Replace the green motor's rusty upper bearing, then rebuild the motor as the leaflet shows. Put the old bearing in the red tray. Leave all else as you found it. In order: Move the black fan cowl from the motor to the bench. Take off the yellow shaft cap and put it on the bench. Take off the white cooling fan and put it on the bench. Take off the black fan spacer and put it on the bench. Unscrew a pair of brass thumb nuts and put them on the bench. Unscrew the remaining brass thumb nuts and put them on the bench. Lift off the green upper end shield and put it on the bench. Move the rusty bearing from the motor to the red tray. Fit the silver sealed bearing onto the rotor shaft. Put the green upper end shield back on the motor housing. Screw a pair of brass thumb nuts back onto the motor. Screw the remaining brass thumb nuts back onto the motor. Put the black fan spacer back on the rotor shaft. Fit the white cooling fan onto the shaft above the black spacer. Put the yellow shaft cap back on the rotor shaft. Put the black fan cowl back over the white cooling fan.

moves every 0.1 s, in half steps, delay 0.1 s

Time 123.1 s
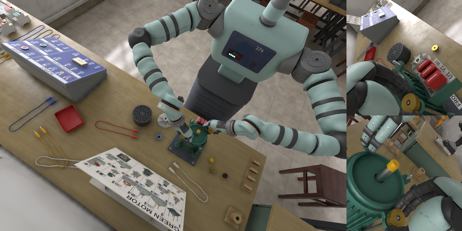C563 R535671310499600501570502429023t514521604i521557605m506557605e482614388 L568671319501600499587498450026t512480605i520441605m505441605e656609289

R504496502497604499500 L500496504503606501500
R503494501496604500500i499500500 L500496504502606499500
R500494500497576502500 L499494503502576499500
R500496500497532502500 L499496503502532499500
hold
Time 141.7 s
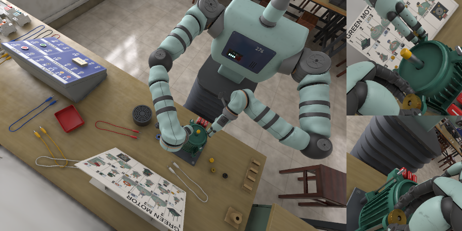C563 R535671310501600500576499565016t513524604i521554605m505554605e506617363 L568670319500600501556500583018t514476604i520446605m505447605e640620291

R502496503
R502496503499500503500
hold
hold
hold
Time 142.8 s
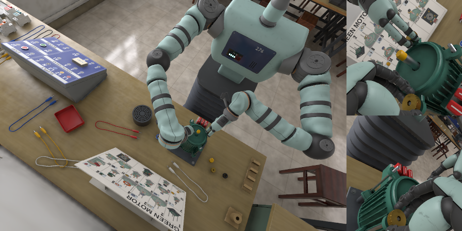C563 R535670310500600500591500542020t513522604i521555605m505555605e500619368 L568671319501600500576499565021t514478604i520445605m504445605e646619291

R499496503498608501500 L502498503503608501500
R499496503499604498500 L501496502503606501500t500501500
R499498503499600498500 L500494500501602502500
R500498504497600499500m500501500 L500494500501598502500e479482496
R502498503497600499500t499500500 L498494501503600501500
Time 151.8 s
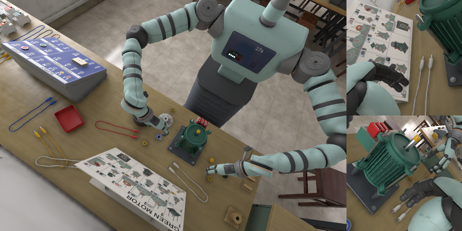C563 R508672318499600500592501462062t513502604i520576605m505576605e479620396 L573680277500600499600500509062t513498604i520424605m506423605e665614291

R584478526502462499500 L463454548500490500500
R586488525501462497500 L461464552503490501500
R585492528499464498500 L459476553501492502500
R585496528500464500500 L461486552500492500500
R581498526502464499500e521500462 L465492547500492500500
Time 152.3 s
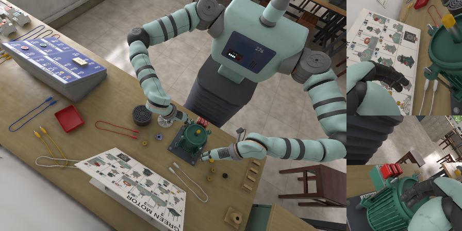C563 R530666325499600500600500496062t513502604i520576605m505576605e482619391 L563670289500600499598500519062t513498604i520424605m506423605e658609290

R575500523502468499500 L472496538500494500500
R555508518502474499500 L480498529500496500500
R532516511500482500500 L485498521501496502500
R516512507499492498500 L491496512
L499496505
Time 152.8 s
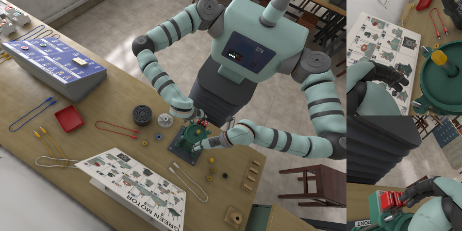C563 R547669330499600500597501523062t513502604i520576605m505576605e487621383 L556669298500600500597500524062t513498604i520424605m506423605e650611289

R501498502500500500500
hold
R501498502t500504500i500498500m500497500 L501500502t500496500i500502500m500503500
R501512502t500509500i500492500m500492500 L501514502t500490500i500508500m500508500
R499526503t500513500i500488500m500488500 L502526503t500487500i500511500m500512500
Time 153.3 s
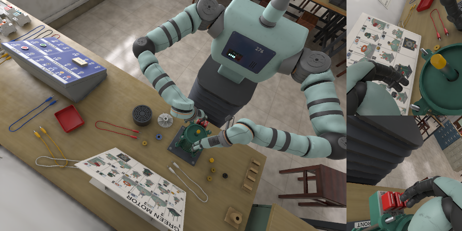C563 R548670330500600500597500524061t513502604i520576605m505576605e487621382 L555669299500600500597500525061t513498604i520424605m506424605e649611289

R499522503t500512500i500489500m500488500 L502524503t500488500i500511500m500512500
R501514502t500511500i500488500m500488500 L501514502t500489500i500512500m500512500
Rt500510500i500488500m500488500 L501506502t500490500i500513500m500512500
Rt500509500i500488500m500489500 Lt500491500i499512500m500511500
Rt500509500i500494500m500495500 Lt500492500i499507500m500505500
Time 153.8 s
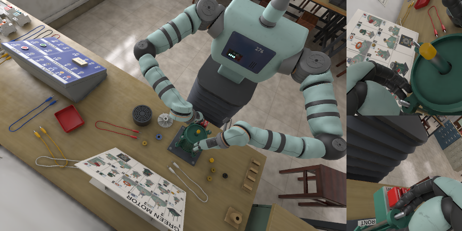C563 R548675330500600500597500524026t513519605i520558606m505558605e488625383 L555675299500600500597500524026t513480604i521442606m506442605e649615290

Rt500504500i500496500m500496500 Lt500497500i500502500
Rt500502499i499497499m500498499 Lt500501499i500503499m500502499
Rt501508497i499493498m500495498 Lt500494498i499506498m500505498
Rt501512496i499492497m500493497 Lt501487496i499509497m499508497
Lt501482494i498511496m499509496
Rt501512497i498492498m499493498
R501496502i498492498 L501494502m500509497
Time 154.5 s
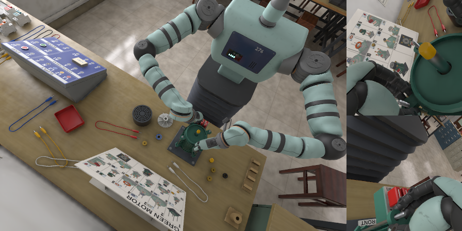C563 R548675330500600500597500524013t513525604i521551605m506552605e488625383 L555675299500600500597500525014t513474604i520449605m505448605e649615290

R501488502 L501488502
R500480500t502512496 L501480502i499511497
R500474500t502514496i499492497m500494497 L502472503
R501468502t503515495i499491497m500493497 L502466503
R501464502t503517494i498490496m500492496 L501464502
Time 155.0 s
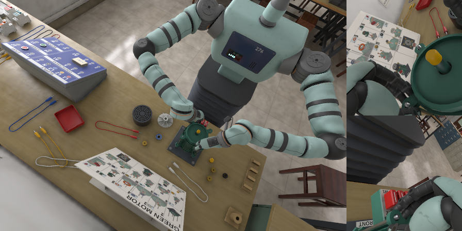C563 R548671330500600500597500524013t512525604i520551606m505551605e488623383 L555671299500600500597500525013t514474604i521449606m506448606e649613289

R501462502t503518494i498489496m499491496 L502464503
R501462502t502515495i498491497m499493497 L502464503
R501464502t502513496i498492497 L500464504
R501464502t503515495i498491497 L500464504
R501466502t503517494i498490496m500492496 L500466504
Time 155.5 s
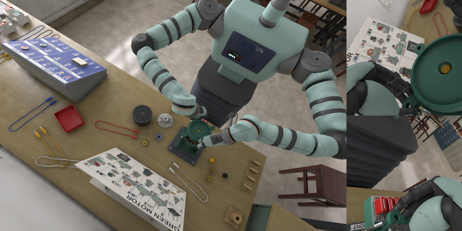C563 R548662330500600500597500524013t512525604i520551605m505551605e486617382 L555662299500600500597500525013t514475604i521449606m506449605e650607289

R501472502t503518494 L499472503
R501480502 L501480502
R500488500 L502488503
Rt503515495i498491497m499493497 L502492503
R501496502t503513496i498492498m499494498 Lt500484495m499508496
